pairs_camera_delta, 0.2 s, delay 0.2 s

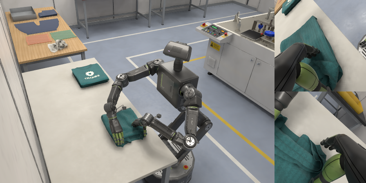R -130 319 1679, -2 83 56, 46 50 -73, 96, tips 15 -13 123, 21 106 124, 4 106 125, -13 106 122, -28 102 104. L 27 279 1737, -2 82 58, 47 52 -72, 96, tips 15 12 123, 21 -106 124, 4 -106 126, -12 -107 122, -28 -105 102. Base. Camera 1274, 2 -81 -58

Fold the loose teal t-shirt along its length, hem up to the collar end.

R: position x=-1 y=+3 z=+1 rotation rx=+0.0 ry=+0.0 rz=+0.1 thumb thumb_x=+0 thumb_y=+1 thumb_z=+0 index index_x=+0 index_y=+0 index_z=+0 middle middle_x=+0 middle_y=+0 middle_z=+0 ring ring_x=+0 ring_y=+0 ring_z=+0 little little_x=-1 little_y=+2 little_z=-2 | L: position x=+0 y=+2 z=+1 thumb thumb_x=+0 thumb_y=-1 thumb_z=+0 index index_x=+0 index_y=+0 index_z=+1 middle middle_x=+0 middle_y=+0 middle_z=+0 ring ring_x=+0 ring_y=+1 ring_z=+0 little little_x=+0 little_y=+0 little_z=+0
